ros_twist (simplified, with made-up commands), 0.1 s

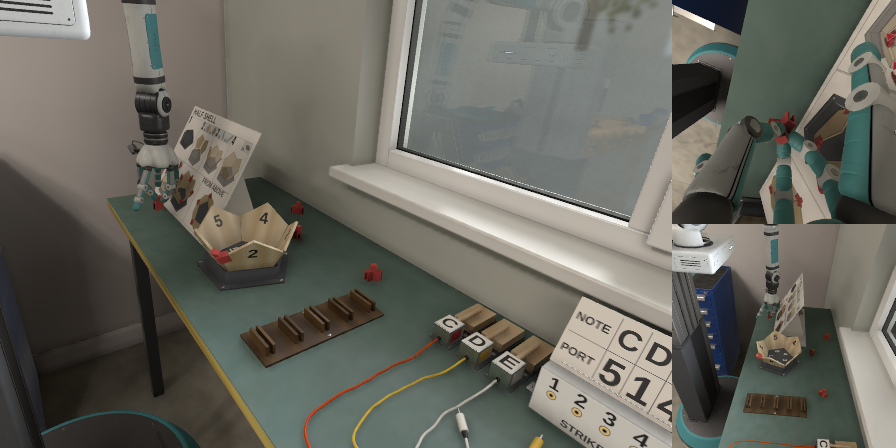R 338 301 68, -3 -2 -100, 86 -50 -1, 6, tips 0 -12 145, 103 -33 137, 7 9 146, -6 8 146, -101 -33 139. Base. Camera 50 -834 486, 58 71 -40, 79 -60 7

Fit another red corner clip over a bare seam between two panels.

twist: {linear: {x: 0.040, y: -0.243, z: 0.125}, angular: {x: -0.26, y: 0.41, z: -0.08}}
gripper: {position: 0.012}
thumb: {thumb_x: 0.000, thumb_y: 0.000, thumb_z: 0.000}
index: {index_x: -0.019, index_y: 0.006, index_z: 0.016}
middle: {middle_x: 0.000, middle_y: 0.000, middle_z: 0.000}
ring: {ring_x: 0.000, ring_y: 0.000, ring_z: 0.000}
little: {little_x: 0.000, little_y: 0.000, little_z: 0.000}
cmd_vel: {linear: {x: 0.000, y: 0.000}, angular: {z: 0.00}}
